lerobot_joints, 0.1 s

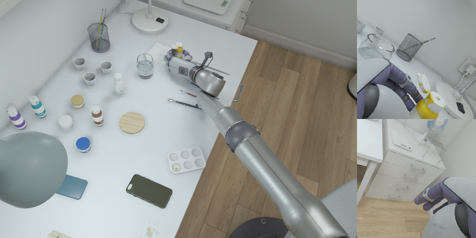R joints 35 7 88 10 45 -47, 399 -564 277, 0 0 -100, 100 0 0, 106, tips 16 -12 136, 28 115 137, 5 116 138, -18 116 134. L joints -3 93 34 -148 30 -147, 895 65 59, 82 -48 -31, -51 -86 0, 29, tips 16 -26 137, 24 -71 138, 6 -70 138, -13 -66 134. Camera 145 614 946, 44 -35 -83, -54 -84 7
{"right_j1.pos": 35.3, "right_j2.pos": 6.8, "right_j3.pos": 88.2, "right_j4.pos": 10.2, "right_j5.pos": 44.5, "right_j6.pos": -46.7, "right_grip.pos": 100, "right_thumb_x.pos": 16.4, "right_thumb_y.pos": -12.1, "right_thumb_z.pos": 135.7, "right_index_x.pos": 28.4, "right_index_y.pos": 114.7, "right_index_z.pos": 137.3, "right_middle_x.pos": 5.5, "right_middle_y.pos": 115.8, "right_middle_z.pos": 137.9, "right_ring_x.pos": -17.6, "right_ring_y.pos": 115.8, "right_ring_z.pos": 133.9, "left_j1.pos": -3.2, "left_j2.pos": 93.0, "left_j3.pos": 34.1, "left_j4.pos": -147.7, "left_j5.pos": 29.8, "left_j6.pos": -147.1, "left_grip.pos": 27, "left_thumb_x.pos": 16.4, "left_thumb_y.pos": -25.6, "left_thumb_z.pos": 136.8, "left_index_x.pos": 24.2, "left_index_y.pos": -71.1, "left_index_z.pos": 137.8, "left_middle_x.pos": 5.5, "left_middle_y.pos": -70.5, "left_middle_z.pos": 137.8, "left_ring_x.pos": -13.1, "left_ring_y.pos": -65.6, "left_ring_z.pos": 133.5}

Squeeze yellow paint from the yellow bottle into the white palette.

{"right_j1.pos": 35.3, "right_j2.pos": 6.8, "right_j3.pos": 88.2, "right_j4.pos": 10.2, "right_j5.pos": 44.5, "right_j6.pos": -46.7, "right_grip.pos": 100, "right_thumb_x.pos": 16.4, "right_thumb_y.pos": -12.1, "right_thumb_z.pos": 135.7, "right_index_x.pos": 28.4, "right_index_y.pos": 114.7, "right_index_z.pos": 137.3, "right_middle_x.pos": 5.5, "right_middle_y.pos": 115.7, "right_middle_z.pos": 137.9, "right_ring_x.pos": -17.6, "right_ring_y.pos": 115.8, "right_ring_z.pos": 133.9, "left_j1.pos": -3.7, "left_j2.pos": 86.5, "left_j3.pos": 44.8, "left_j4.pos": -150.4, "left_j5.pos": 34.3, "left_j6.pos": -141.4, "left_grip.pos": 13, "left_thumb_x.pos": 16.7, "left_thumb_y.pos": -37.2, "left_thumb_z.pos": 134.6, "left_index_x.pos": 23.3, "left_index_y.pos": -64.2, "left_index_z.pos": 135.9, "left_middle_x.pos": 5.5, "left_middle_y.pos": -66.6, "left_middle_z.pos": 136.5, "left_ring_x.pos": -13.2, "left_ring_y.pos": -64.2, "left_ring_z.pos": 133.0}
